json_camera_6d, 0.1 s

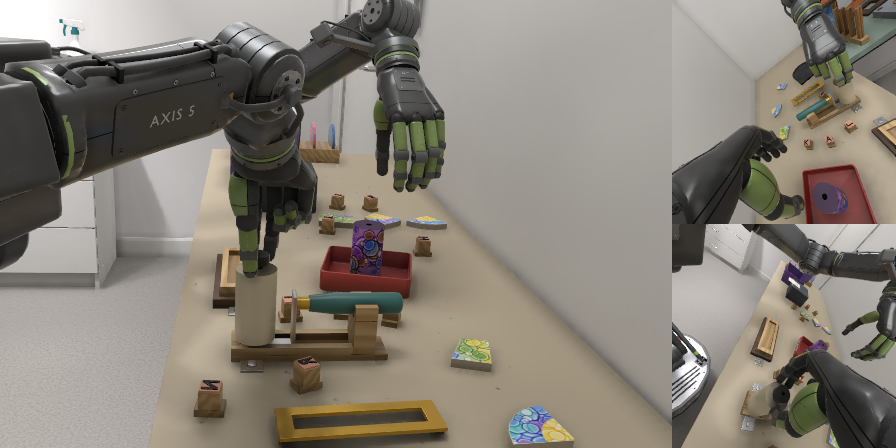R -84 33 682, -7 95 30, 10 -29 95, 34, tips 15 23 124, 24 72 126, 6 72 125, -10 40 66, -21 39 60. L 76 -67 865, -7 95 30, -26 -31 91, 64, tips 15 -7 124, 21 -86 126, 4 -86 125, -13 -87 121, -28 -89 109. Base. Camera 358, 6 -95 -30
{"right": {"position": [-0.084, 0.033, 0.682], "rotation": [-0.992, -0.098, 0.075, 0.100, -0.289, 0.952], "gripper": 0.034, "thumb": [0.015, 0.023, 0.124], "index": [0.024, 0.072, 0.126], "middle": [0.006, 0.072, 0.125], "ring": [-0.010, 0.040, 0.066], "little": [-0.021, 0.039, 0.060]}, "left": {"position": [0.076, -0.067, 0.865], "rotation": [-0.962, 0.019, -0.272, -0.264, -0.310, 0.913], "gripper": 0.064, "thumb": [0.015, -0.007, 0.124], "index": [0.021, -0.086, 0.126], "middle": [0.004, -0.086, 0.125], "ring": [-0.013, -0.087, 0.121], "little": [-0.028, -0.089, 0.109]}, "base": [0.000, 0.000, 0.000]}

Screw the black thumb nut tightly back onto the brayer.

{"right": {"position": [-0.084, 0.033, 0.684], "rotation": [-0.930, 0.044, -0.366, -0.362, -0.297, 0.884], "gripper": 0.034, "thumb": [0.015, 0.022, 0.124], "index": [0.024, 0.072, 0.126], "middle": [0.006, 0.072, 0.125], "ring": [-0.010, 0.040, 0.066], "little": [-0.021, 0.039, 0.060]}, "left": {"position": [0.075, -0.067, 0.865], "rotation": [-0.962, 0.018, -0.272, -0.264, -0.309, 0.914], "gripper": 0.064, "thumb": [0.015, -0.007, 0.124], "index": [0.021, -0.086, 0.126], "middle": [0.004, -0.087, 0.126], "ring": [-0.012, -0.086, 0.121], "little": [-0.028, -0.088, 0.109]}, "base": [0.000, 0.000, 0.000]}
